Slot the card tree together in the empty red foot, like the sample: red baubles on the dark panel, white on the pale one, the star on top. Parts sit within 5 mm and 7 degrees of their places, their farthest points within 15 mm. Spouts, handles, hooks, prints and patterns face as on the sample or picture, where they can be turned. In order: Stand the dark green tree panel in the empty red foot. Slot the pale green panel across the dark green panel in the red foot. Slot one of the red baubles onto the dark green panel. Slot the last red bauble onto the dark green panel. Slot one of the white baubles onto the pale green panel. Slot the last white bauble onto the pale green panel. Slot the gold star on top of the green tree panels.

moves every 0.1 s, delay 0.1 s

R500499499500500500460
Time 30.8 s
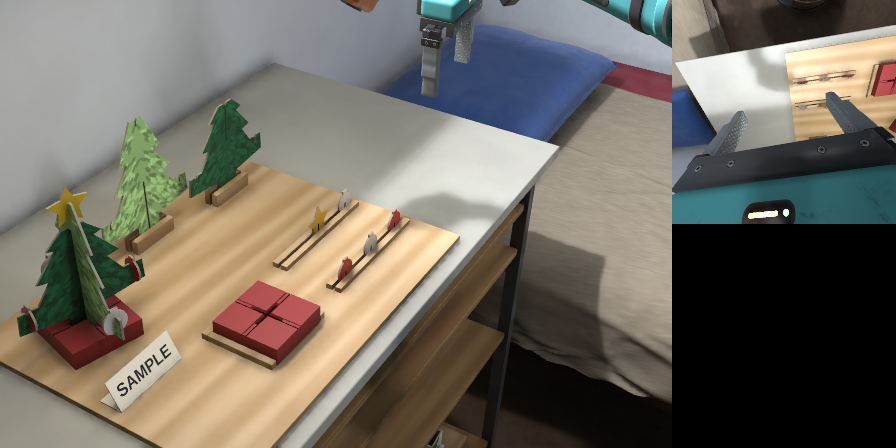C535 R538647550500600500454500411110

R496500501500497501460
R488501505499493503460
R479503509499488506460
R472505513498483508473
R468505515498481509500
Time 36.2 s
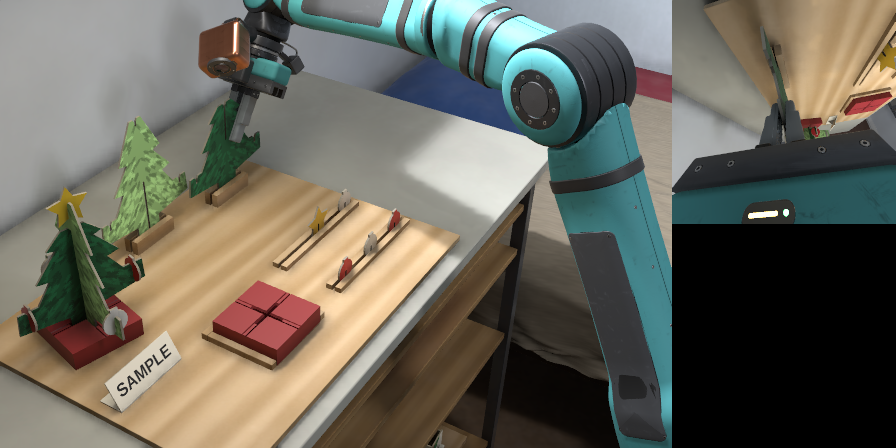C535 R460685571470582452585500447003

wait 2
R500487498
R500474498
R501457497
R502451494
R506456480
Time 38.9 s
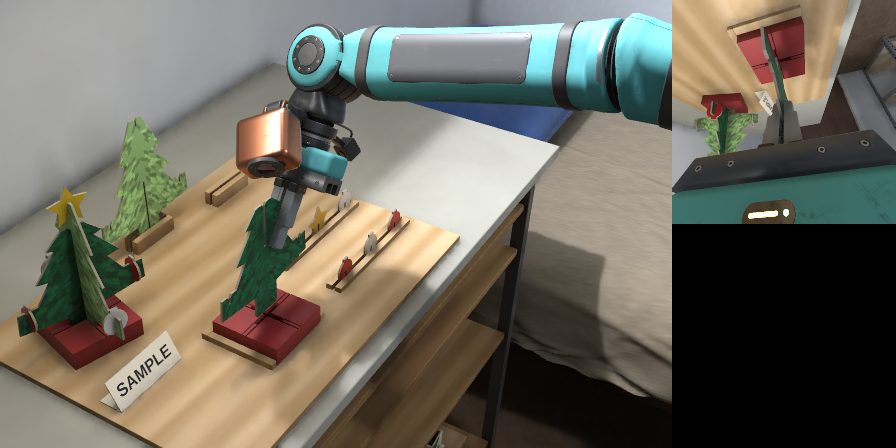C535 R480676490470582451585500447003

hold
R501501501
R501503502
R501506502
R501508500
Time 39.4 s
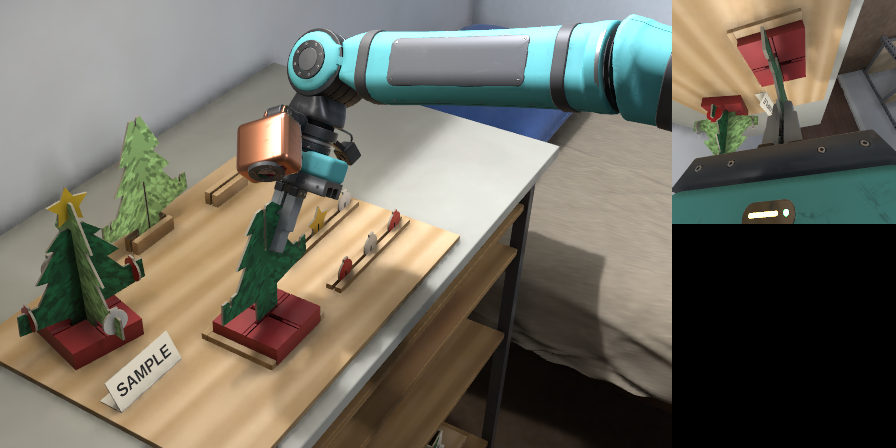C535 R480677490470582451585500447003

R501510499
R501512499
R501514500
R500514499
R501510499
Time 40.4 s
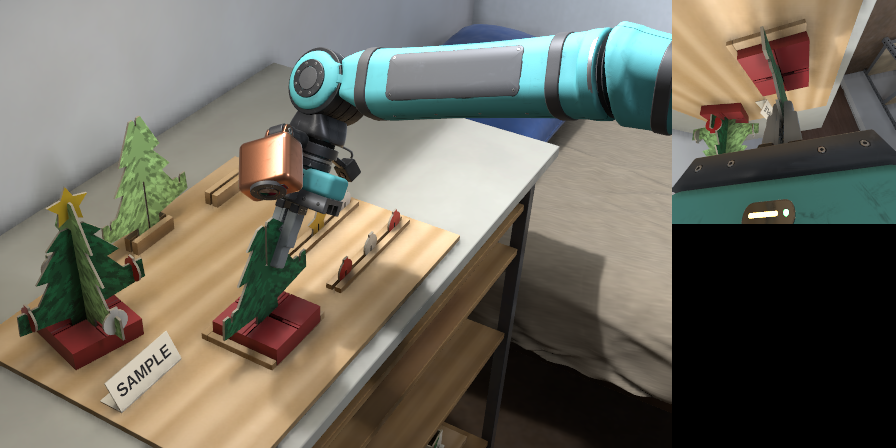C535 R480683490469582451585500447003

hold
R501499499501500500527
hold
hold
hold
hold
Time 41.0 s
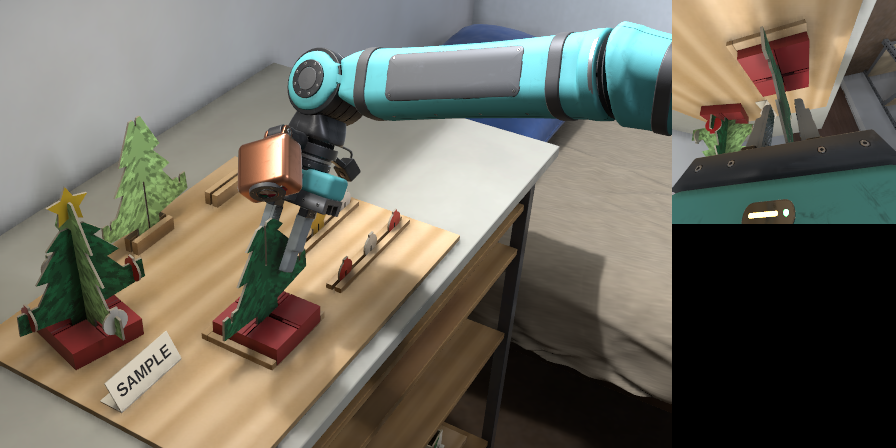C535 R480684490470582452585500447030

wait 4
R501499500
hold
hold
R504490505
R508480512
R512467520
R512461525
R504460532
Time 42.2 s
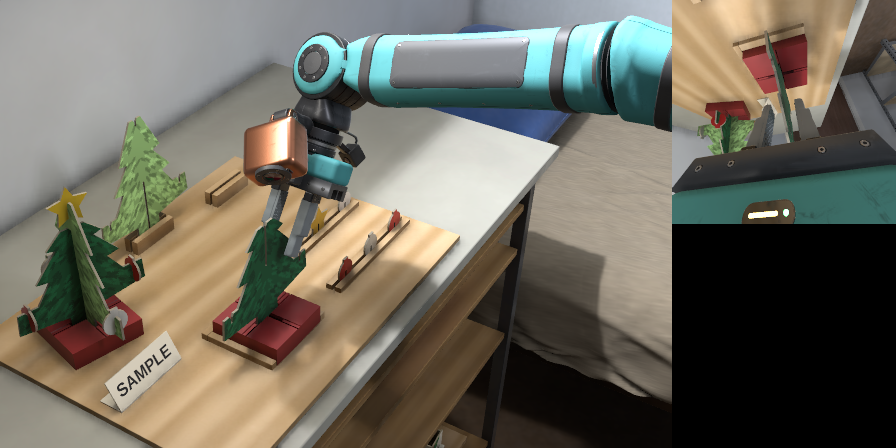C535 R483676495470582452585500447030

R493466539
R479476544
R469485546
R464490546
R462491545
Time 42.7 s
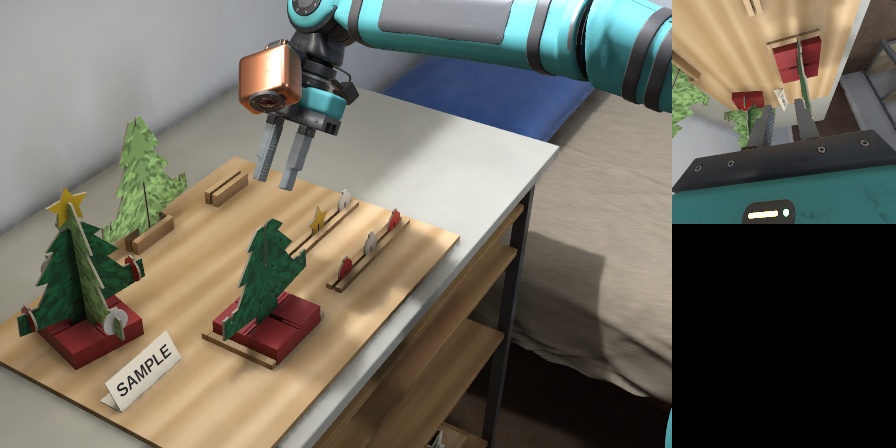C535 R476664513470582452585500447030

R462492545
R462492545
R462492545
R462492545
R462492544
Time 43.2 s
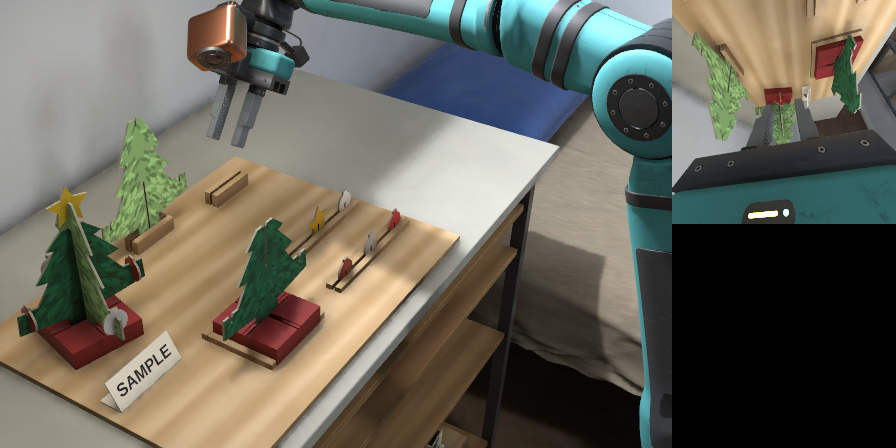C535 R461661532470582452585500447030

R463493543
R466500535
R470508524
R479515509
R488516499
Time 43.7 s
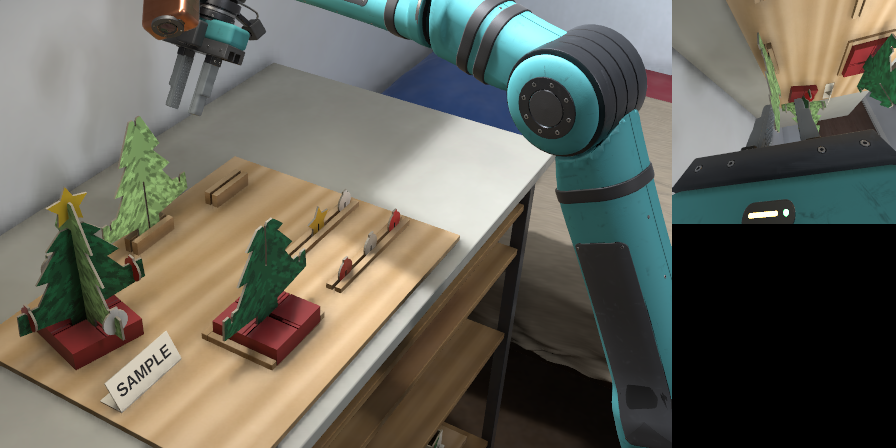C535 R444662550470582452585500447030

R496511495
hold
R500500498
hold
hold
hold
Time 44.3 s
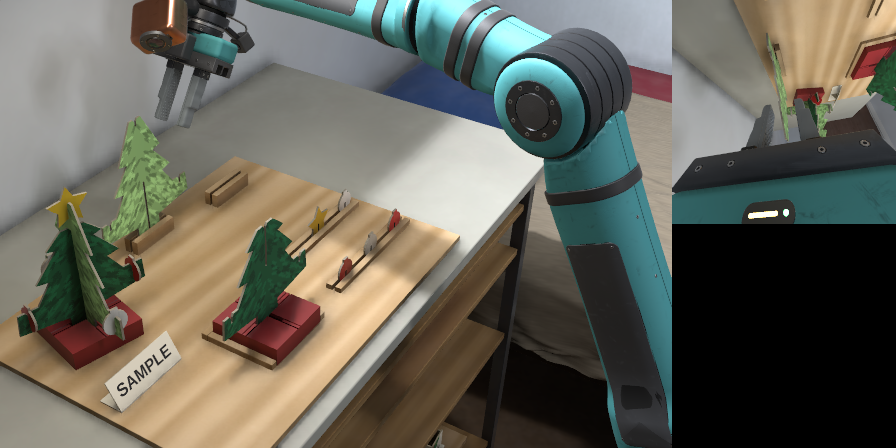C535 R442666549470582452585500447030

hold
R500498498
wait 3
R496506495
R492513492
R488521488
R488524486
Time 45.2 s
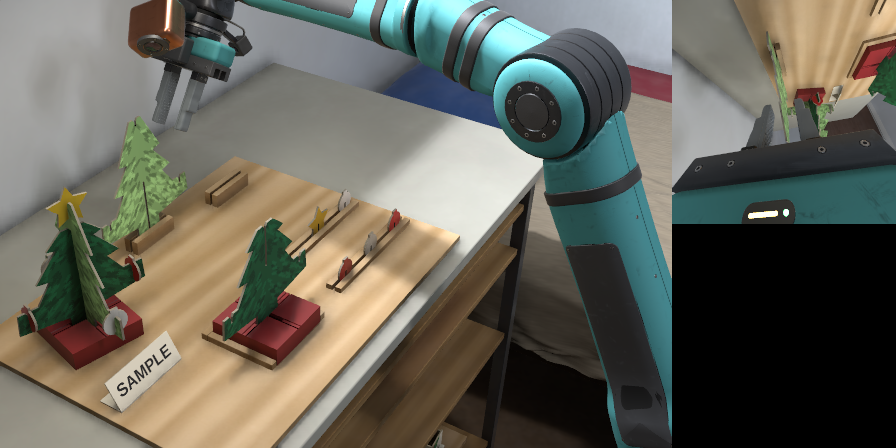C535 R441668548470582452585500447030

R489525484
R491525484
R492521486500500500500
R494516488
R496509493
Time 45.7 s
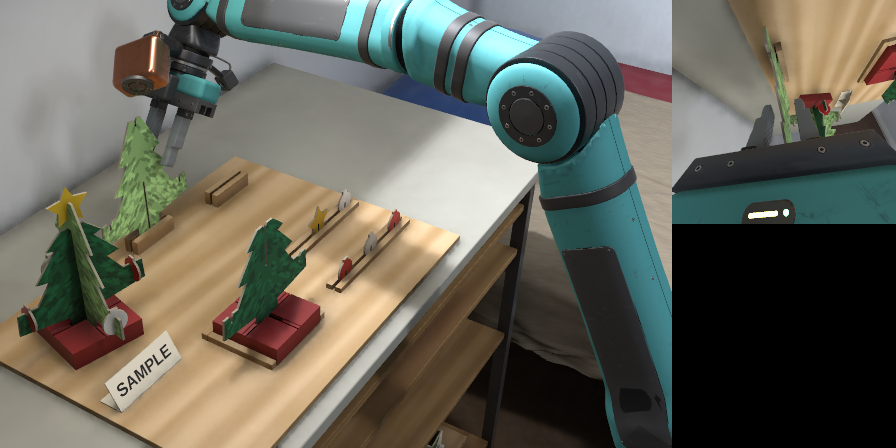C535 R436679542470582452585500447030

R499503496
hold
R501498499500500500470
hold
hold
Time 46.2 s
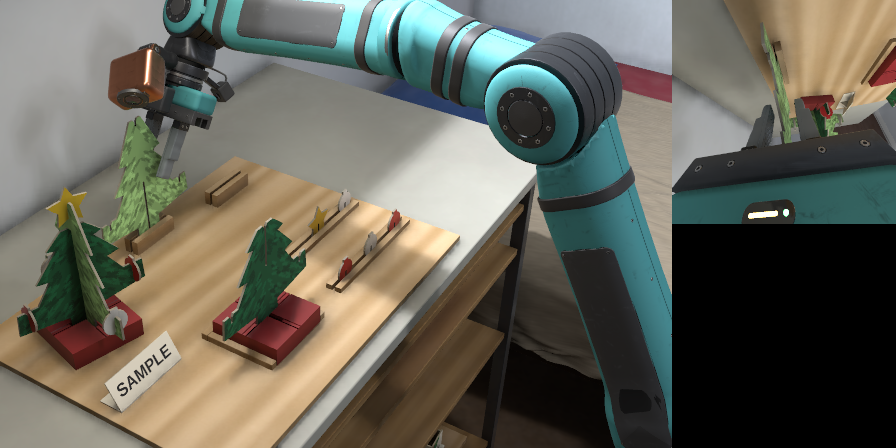C535 R435681540470582452585500447014

hold
hold
hold
R501487499
R501475499
R501458498
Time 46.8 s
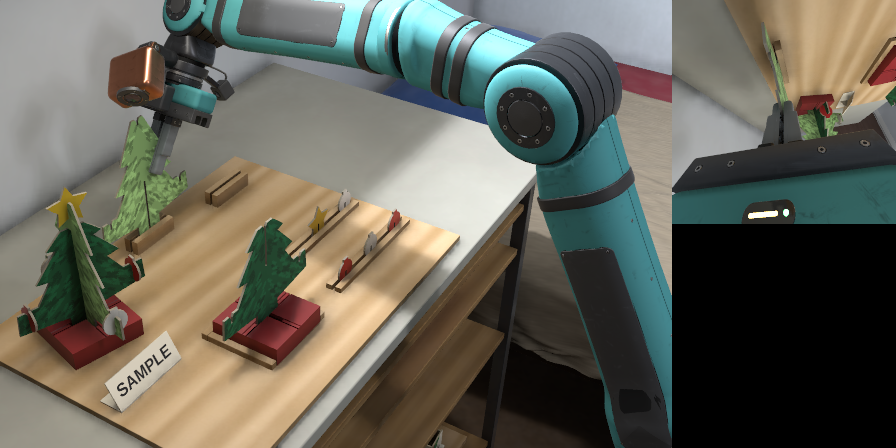C535 R435678540470582452585500447003

R502451496500502500500
R507450489500507500500
R513457482500513500500
R519467475500518501500
R521477473500521501500
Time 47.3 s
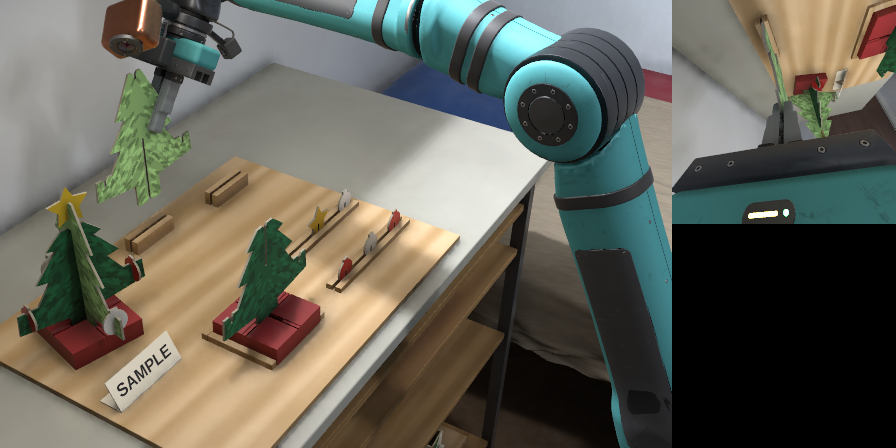C535 R438659535464582456577500436003

R522483472500522501500
R522485473500522500500
R522485472501521500500
R522484473501521500500
R522484472500521500500
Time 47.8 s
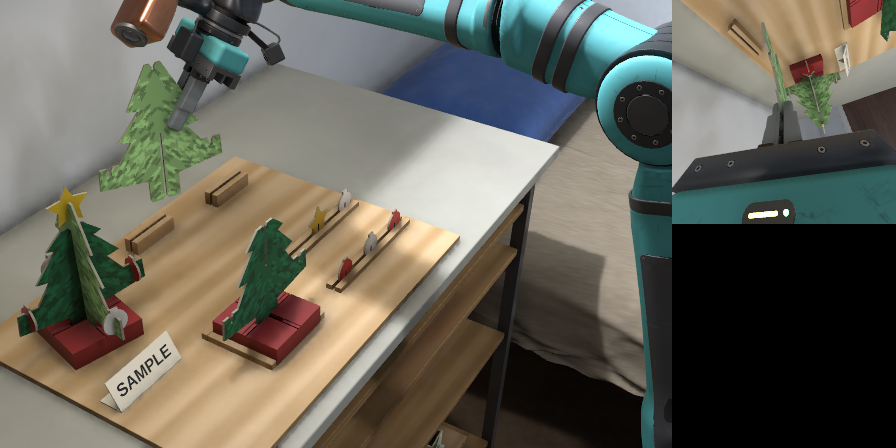C535 R448653524452582470552500415003

R523484473500521500500
R522485473500521501500
R523485473501521501500
R523485473500522500500
R524484473500522500500
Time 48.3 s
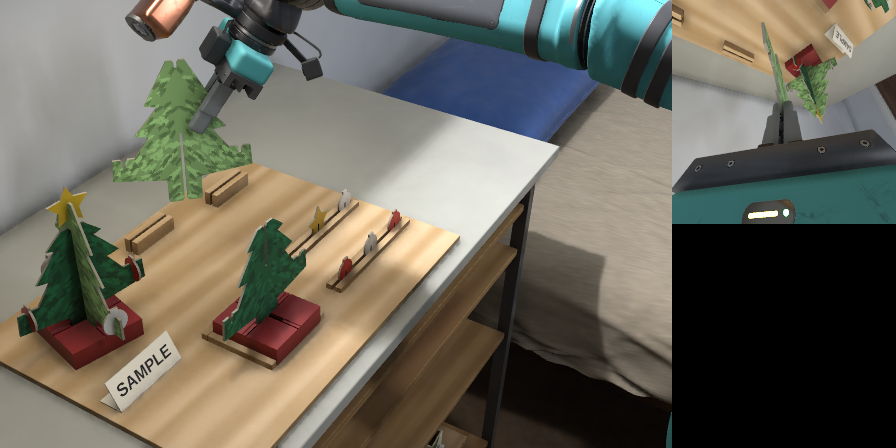C535 R457646512444582488522500402003

R524484473500522500500
R524484473500521500500
R524485473500521500500
R524485474500521500500
R525485474501521500500
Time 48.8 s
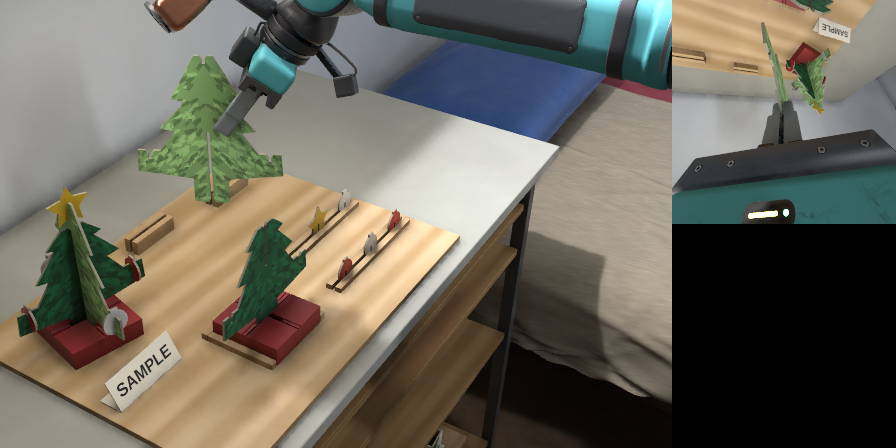C535 R468640500443582506488500401003

R525484474501521500500
R525484473500522500500
R525485474500522501500
R524489475500520500500
R521495478500517500500
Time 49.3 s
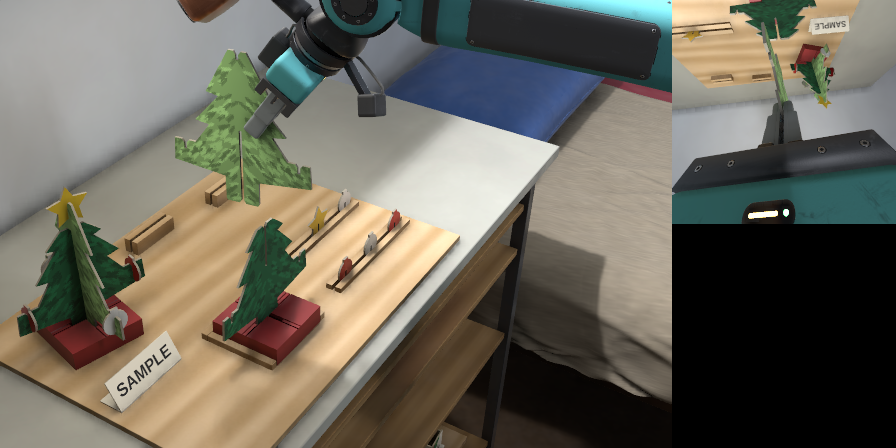C535 R478634489448582525457500410003

R514505484500512500500
R508512491500507500500
R504512497
R502506499
hold
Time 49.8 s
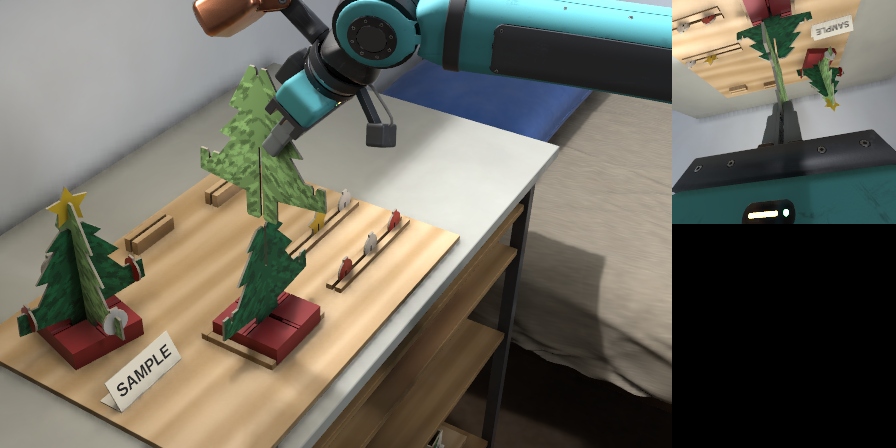C535 R482638485451582530447500415003

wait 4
R501499500
R502499501
hold
hold
hold
R501504499
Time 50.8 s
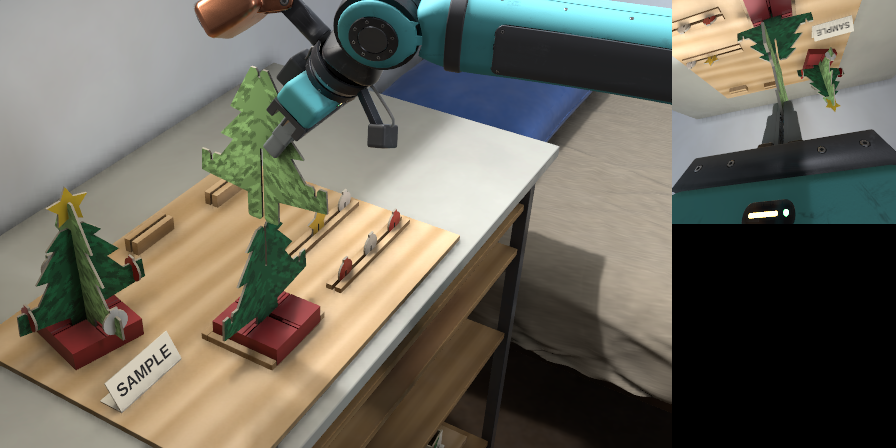C535 R482638485451582530447500415003

R501510499499501500500
R501517500
R501522500
R501527500
R501533500
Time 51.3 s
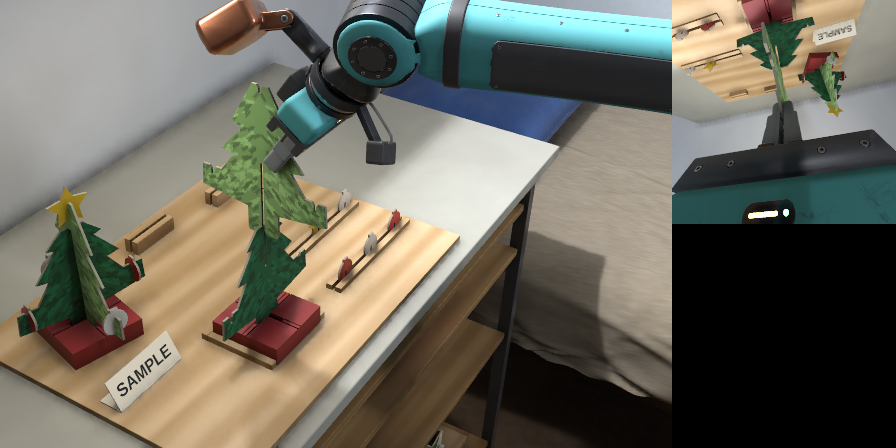C535 R482645485451582530446499416003

R500533500
R500531500
R501531499
R501533499
R501537499
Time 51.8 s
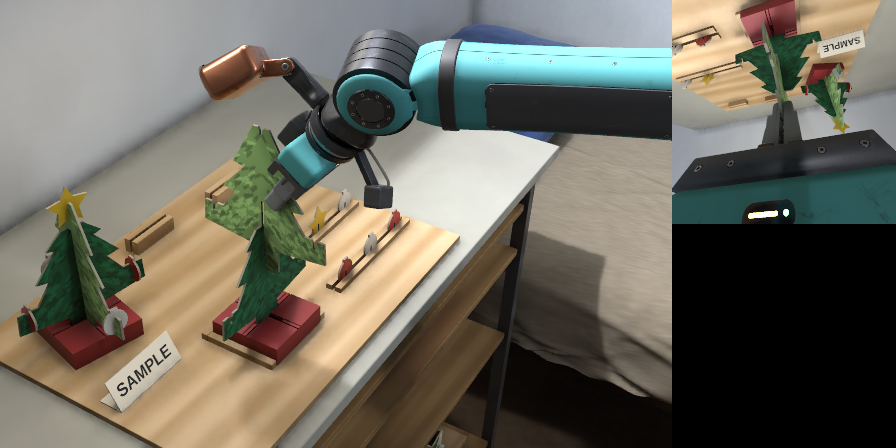C535 R482659485451582530446499416003

R500538500
R500537500
R501534499500499499500
R501530499
R501526500
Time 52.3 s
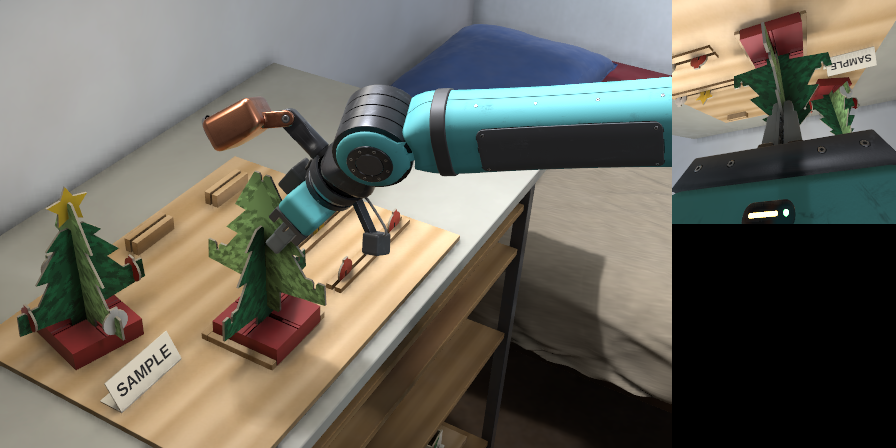C535 R482674485451582530447500415003

R501524500
R500521500
R501515500
hold
R500503500
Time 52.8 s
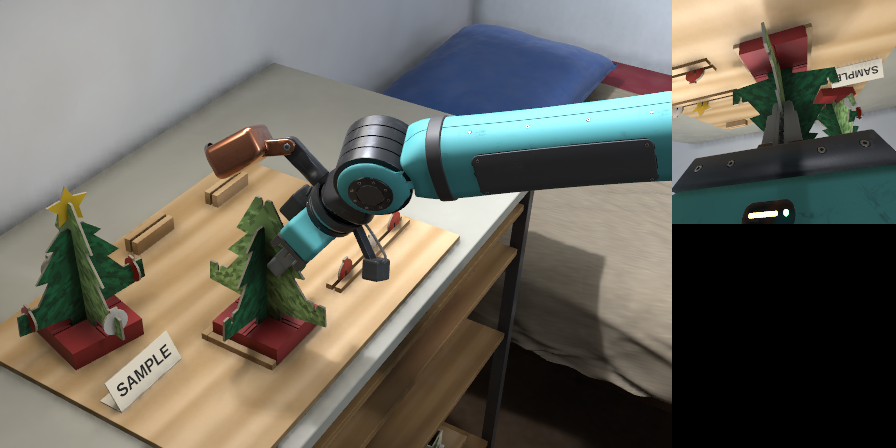C535 R482680485451582530447500415003

R500500500
hold
hold
hold
R501500500500500500527
hold
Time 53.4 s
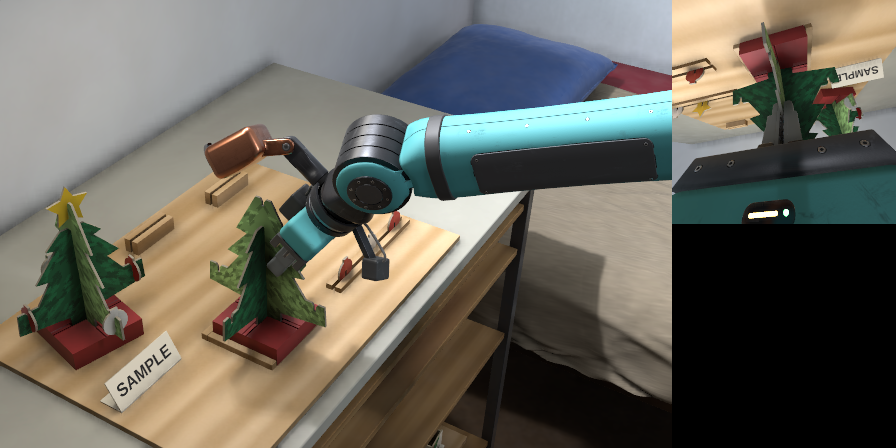C535 R482680485451582530447500415003

hold
hold
hold
hold
R506489496
R512479492
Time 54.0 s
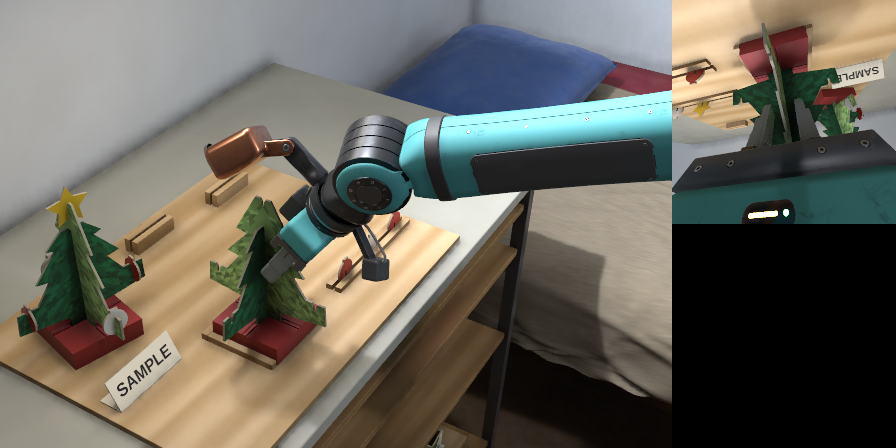C535 R482680485452582530447500415030

R521466489500499500500
R526462489500497500494
R526468497500490499500
R522480505500484499500
R516494514500480499500
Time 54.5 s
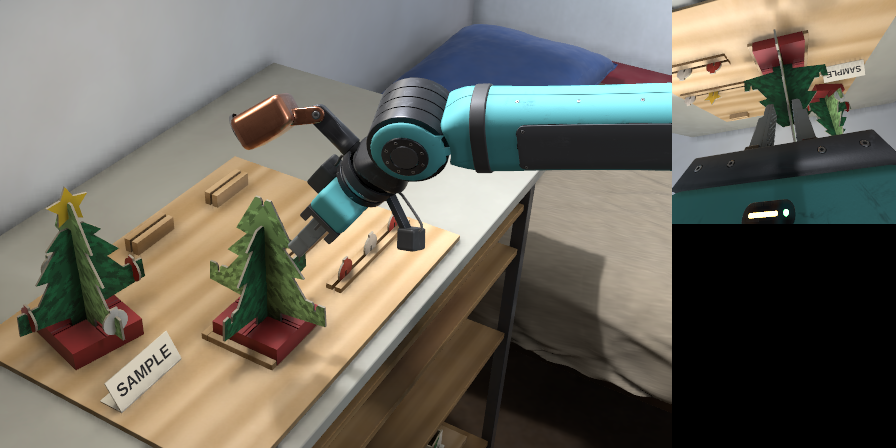C535 R492667482449582525456500410024

R512502517500479499500
R510507519500479499500
R508509520500479499500
R508511520500479500500
R509511520500478500500
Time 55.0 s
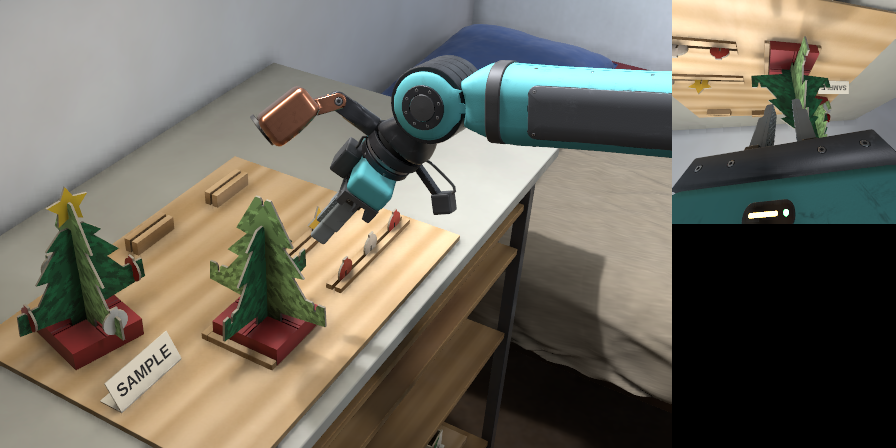C535 R496670491445583508486501401024

R510511520500478500500
R509510521500478500500
R508510521500479500500
R509510520501479499500
R509511520501479499500
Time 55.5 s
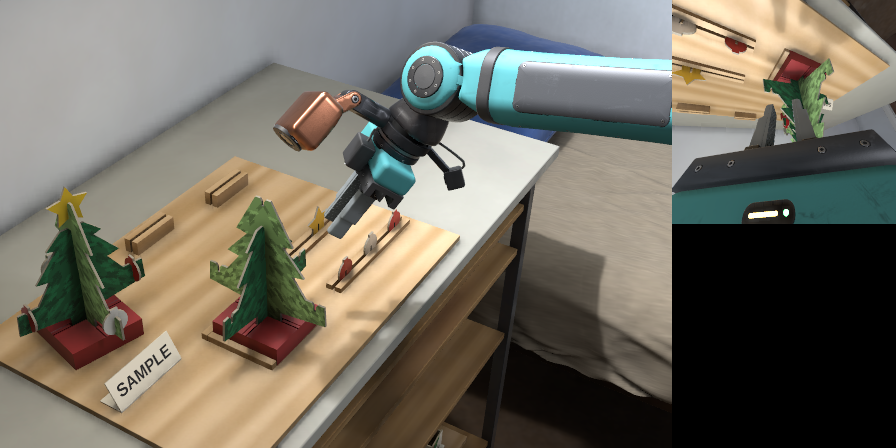C535 R500675500445583490519501402024

R510511520501479499500
R510512521500479499500
R511511520500479499500
R510511520500479499500
R510511520500479499500
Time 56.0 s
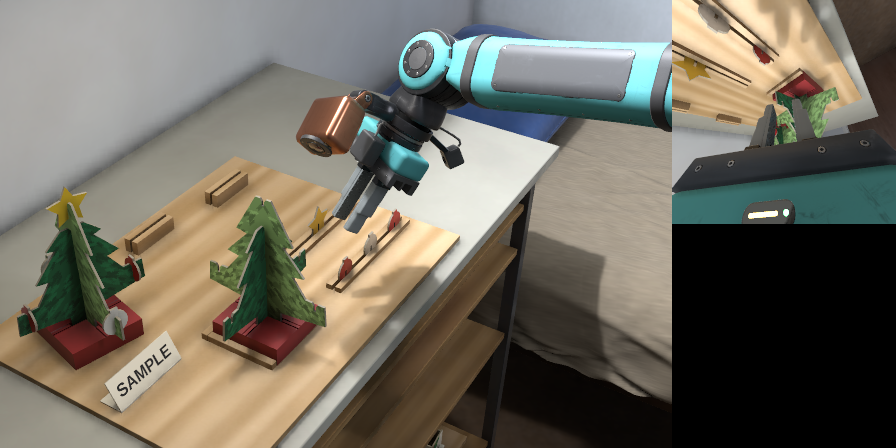C535 R504680508451584475547501412024

R510511521500478499500
R511511521500478499500
R511511521500479499500
R511512520500480499500
R508517516501481499500
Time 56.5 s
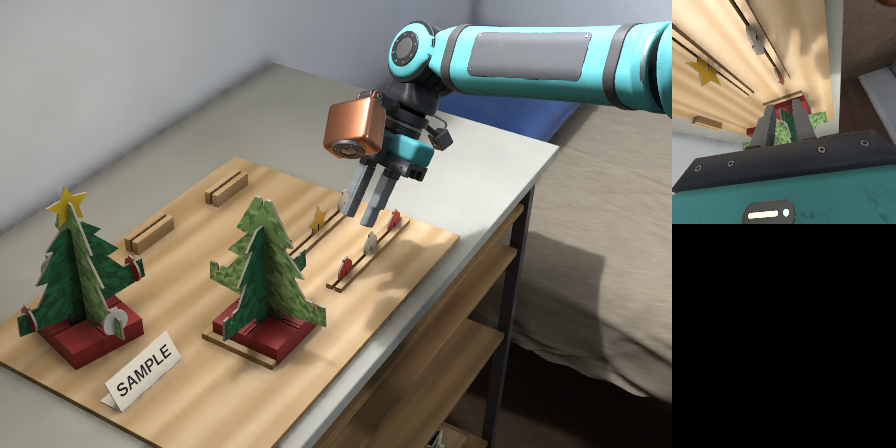C535 R508685519464584460575501434024

R505523510501483499500
R501524502500489499500
R499521497
R498513495
hold
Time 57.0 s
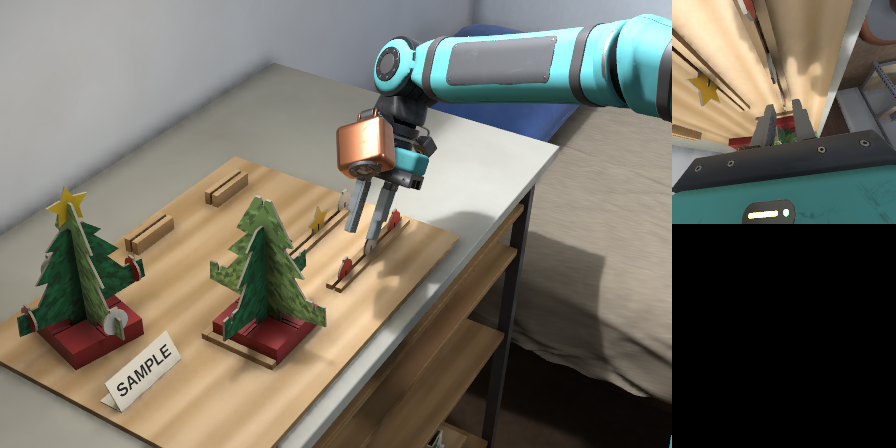C535 R509695521472584455585500447024

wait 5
R500499499
hold
hold
R497504496501499500500
R495509494
R493513491
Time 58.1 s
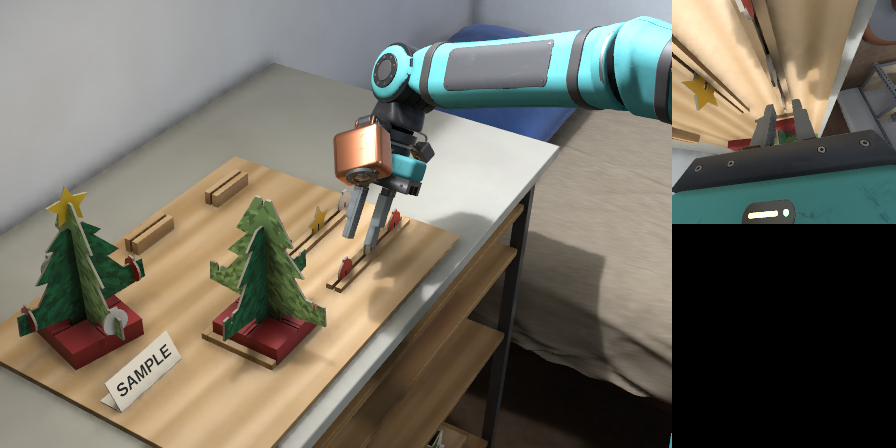C535 R508697520472585455585500447024

R493514491
R495513491
R496512493
R498507495
hold
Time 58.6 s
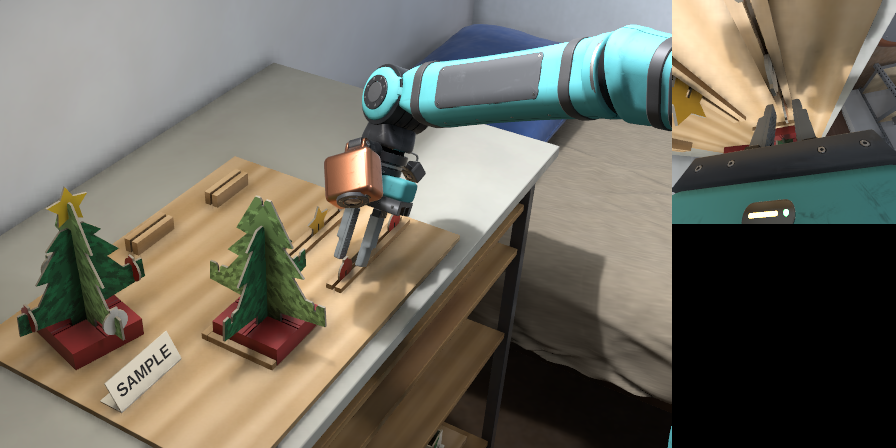C535 R506703517472585455585500447024

hold
R501499499500500500476
hold
hold
hold
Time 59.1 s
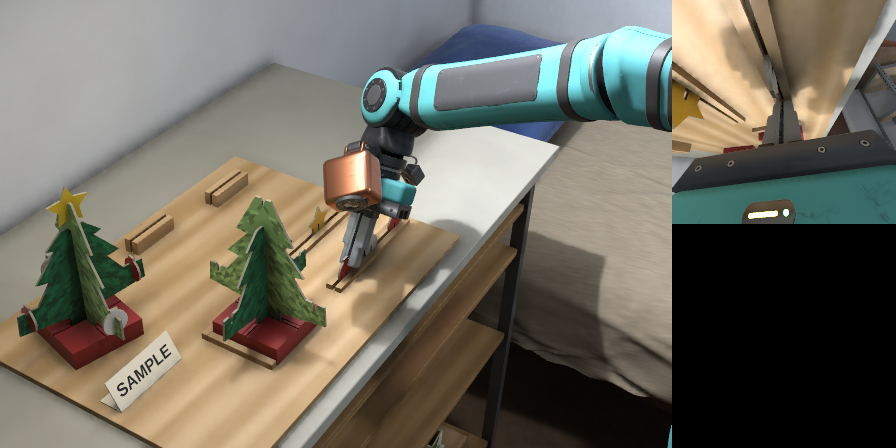C535 R505703516472585455585500447002

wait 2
R500487499
R500474499
R501458499
R502451497500501500500
R503449490500505500500
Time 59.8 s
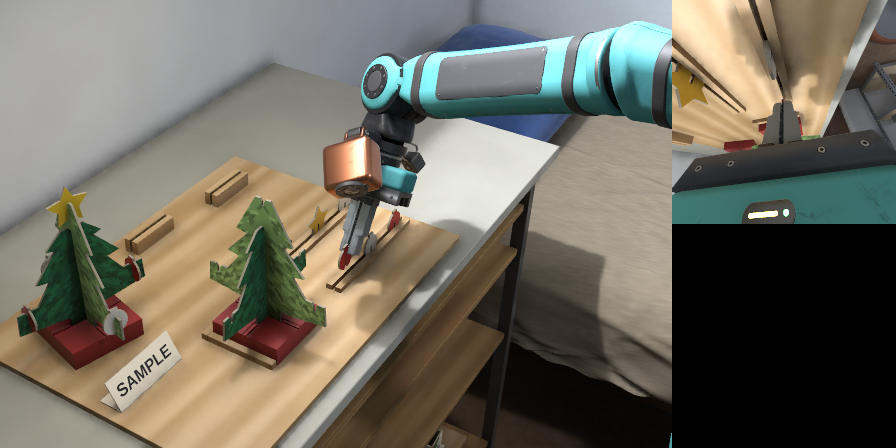C535 R505694516472585455585500447002

R505453483500510500500
R507465477500513500500
R508478477500513500500
R507489481500511500500
R505494484500509501500
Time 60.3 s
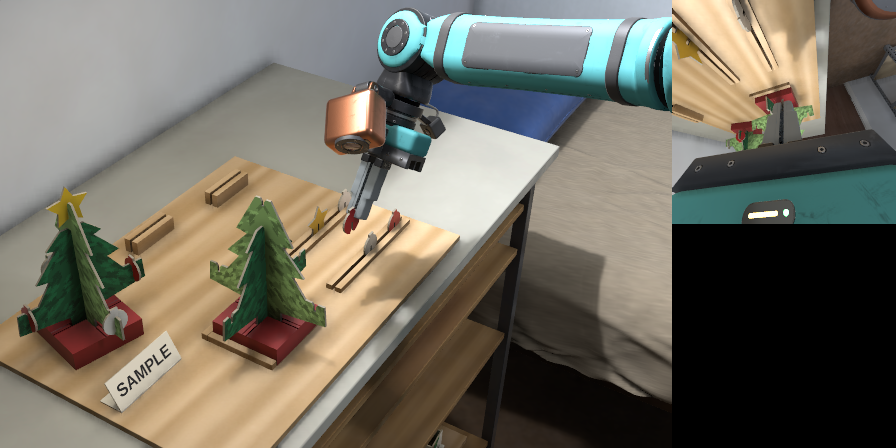C535 R507678510467585459577500436002

R505495482500511501500
R505495478500513500500
R504494471500517500500
R502494467500519500500
R498495465500521501500
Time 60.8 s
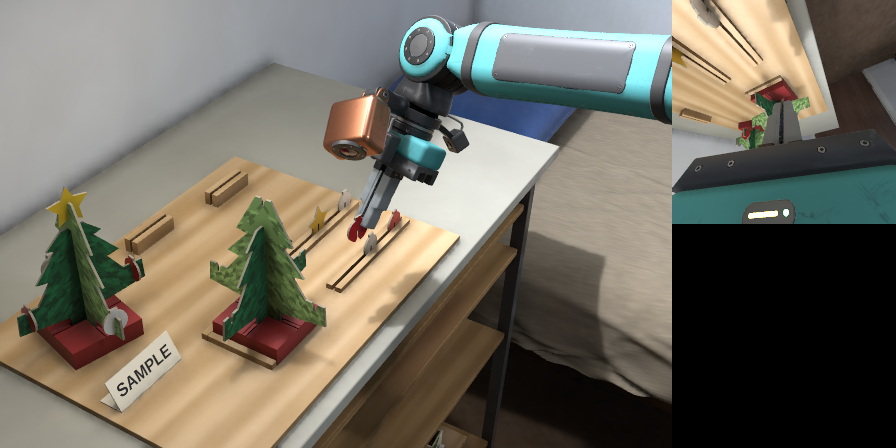C535 R509676500459585467561500421002

R494495465500522501500
R490496465500522501500
R487497465500521501500
R485498465500521500500
R484497465500521501500
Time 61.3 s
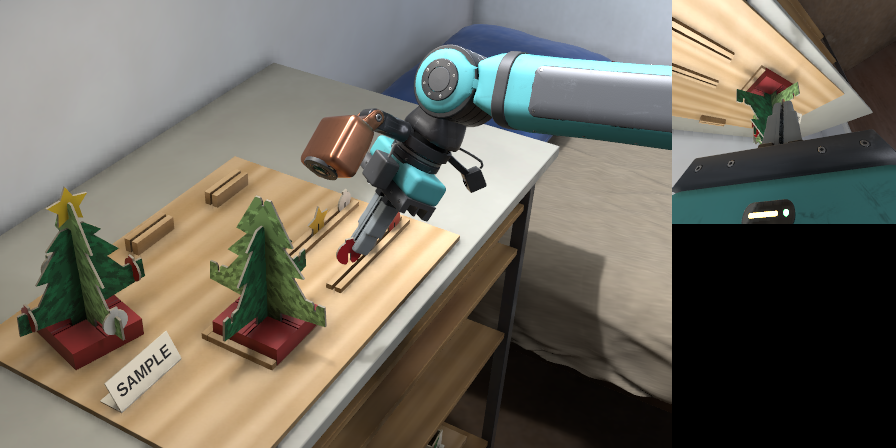C535 R506675484450585483532500405002

R484497467500521501500
R483497469500521501500
R480498474500521500500
R476498479500522500500
R472499486500522500500
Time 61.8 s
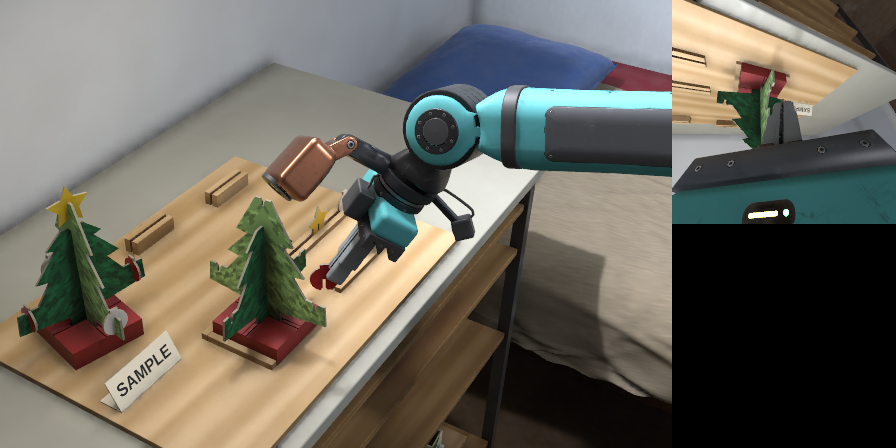C535 R498674472448585498503500400002

R469499492500522501500
R466500497500521501500
R463500501500521501500
R462500503500521501500
R463501504500521501500
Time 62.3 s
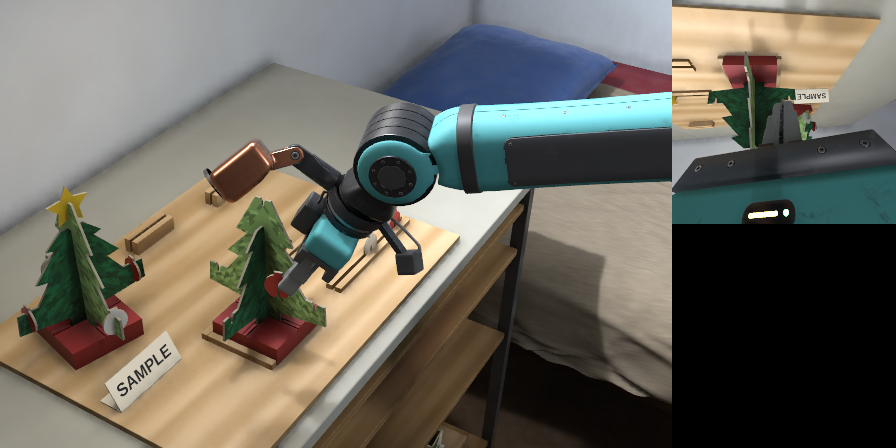C535 R482674469450585517468500405002

R469507503501518500500
R476514502501514500500
R486520501500508500500
R495520501
R500514501
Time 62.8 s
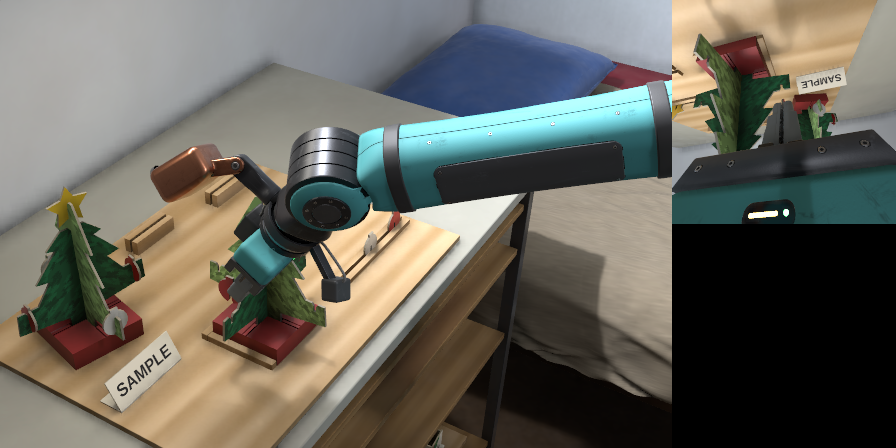C535 R471680470455585528447500415002

hold
hold
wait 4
R502499500
hold
hold
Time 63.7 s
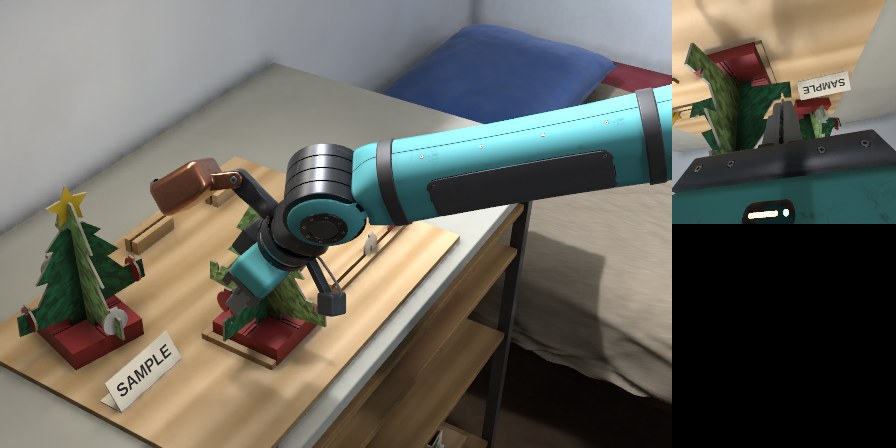C535 R471683470455585528447500415002

hold
R501503501
R501508501501501500500
R501512500
R500513499502501499500
R500513499503500498500
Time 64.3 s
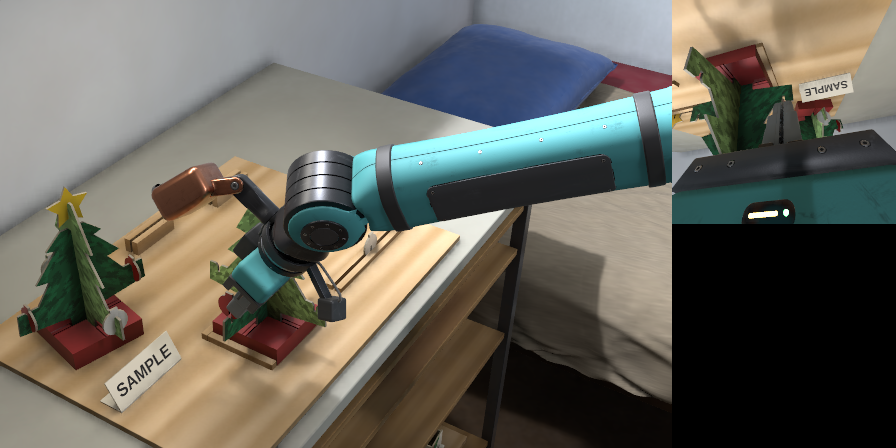C535 R471686470455585529446500416002

R500514499503500498500
R501515500
R502516500
R501512501
hold
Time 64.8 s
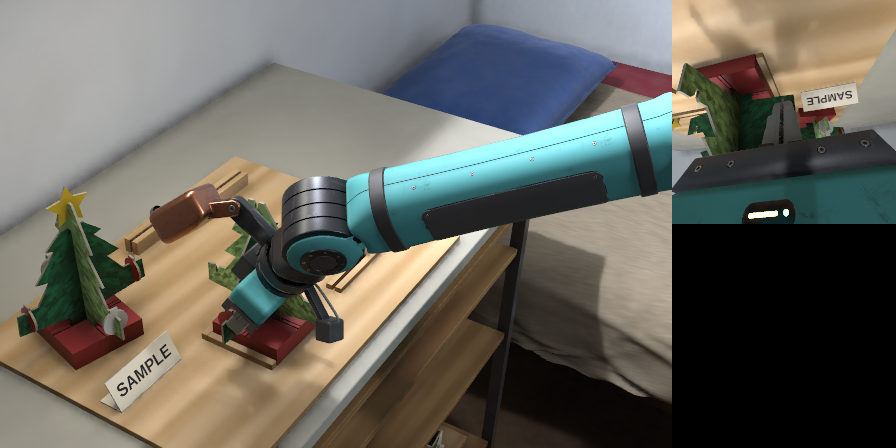C535 R471692470456584531447504415002

R502501501499500499500
R502499501498500500500
R502497502497500501500
R502495502497500501500
hold
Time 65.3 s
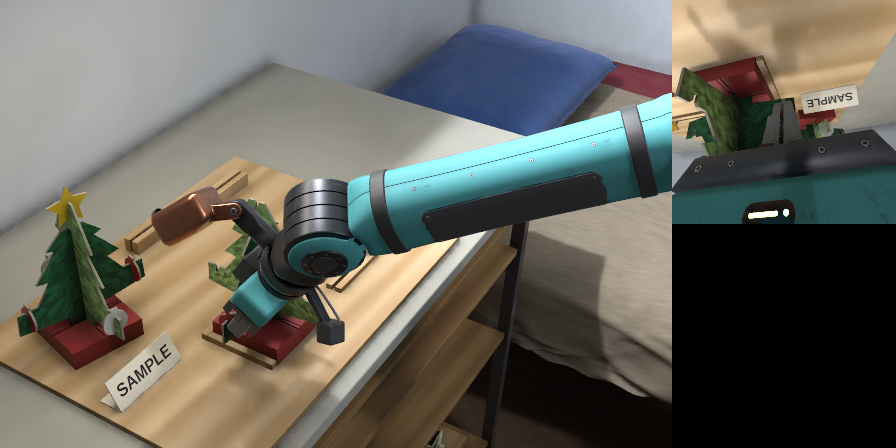C535 R471691470455585529447501415002

hold
hold
R501498500500501500522
hold
hold
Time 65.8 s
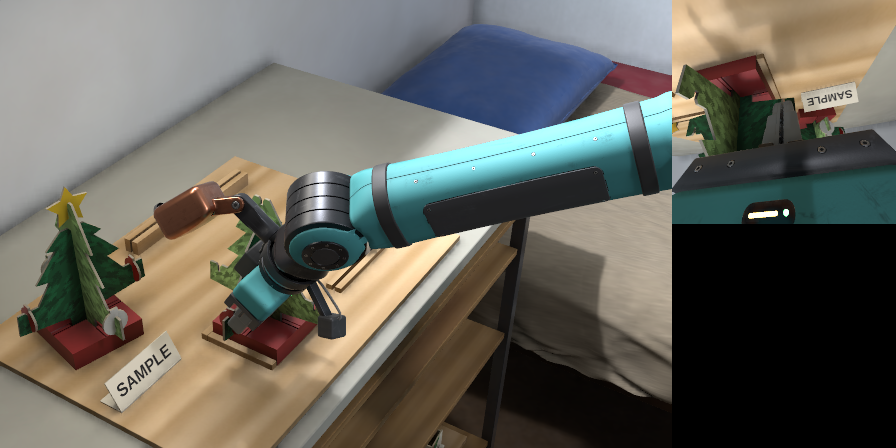C535 R471691470455585528447500415009

hold
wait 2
R506489497
R514478493500499500500
R527469492500495501500
R539468495500490501500
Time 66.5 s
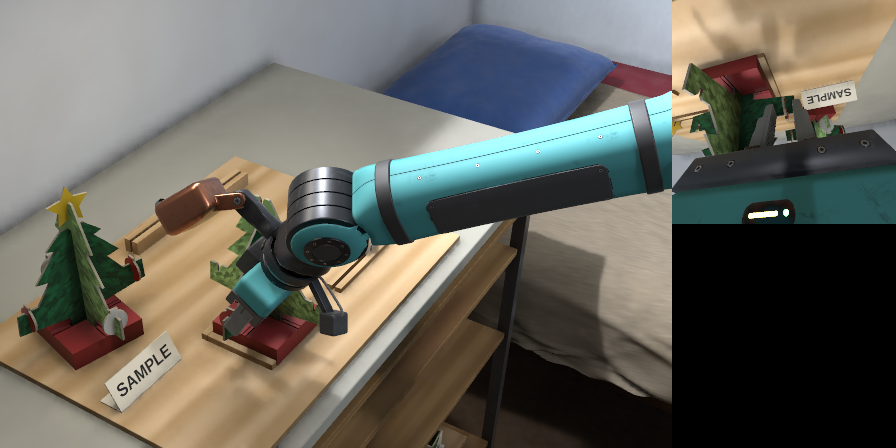C535 R473686469455585528447500415024

R549475501500484500500
R553483506500481500500
R552490512499478500500
R548494518499478500500
R541496525500477500500
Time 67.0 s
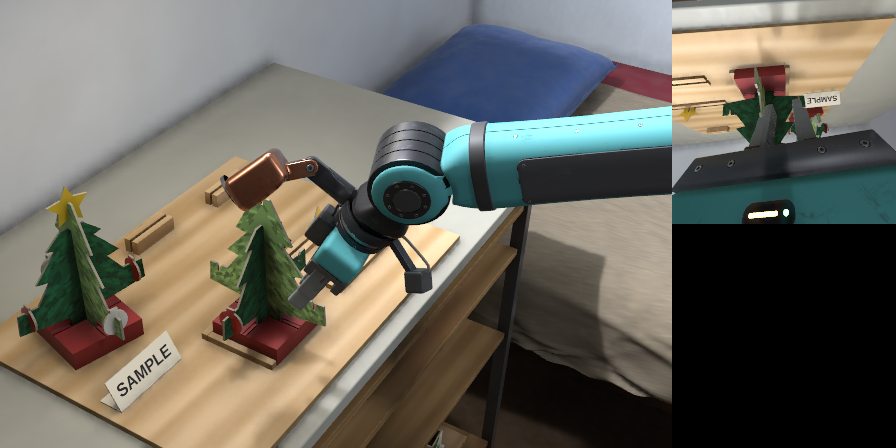C535 R494678471449585515470500404024

R535499532501477500500
R527502539501478500500
R522504545500478499500
R518506549500478499500
R516507552500478499500
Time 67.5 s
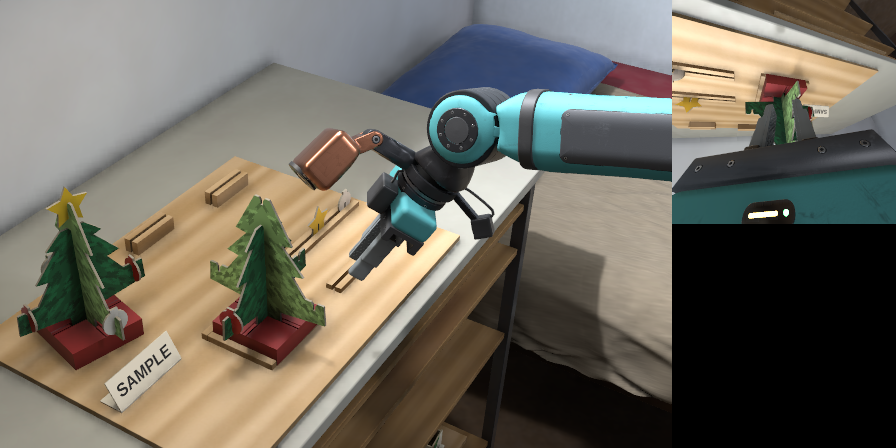C535 R508678487447585497504500400024

R516508553501477500500
R517508554501477500500
R517507554501477499500
R518507554500478499500
R517508553500477499500
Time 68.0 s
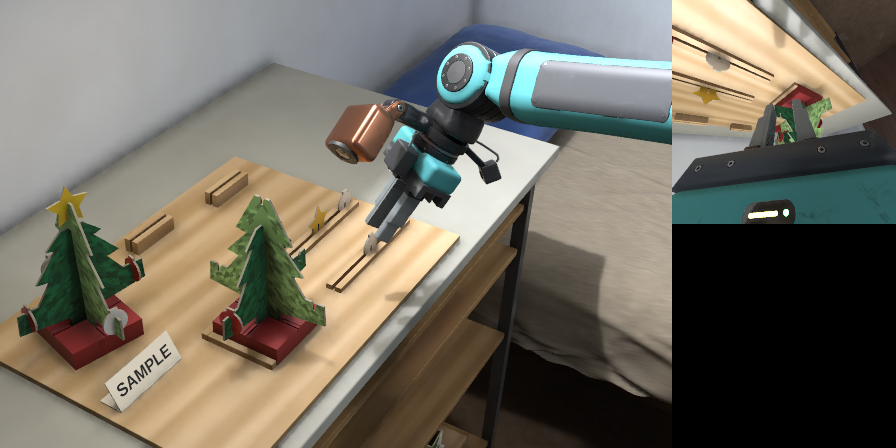C535 R514681508449584482535500406024

R518508554500477499500
R518508554500477499500
R518508554500477499500
R518508553501477499500
R518508553501477499500
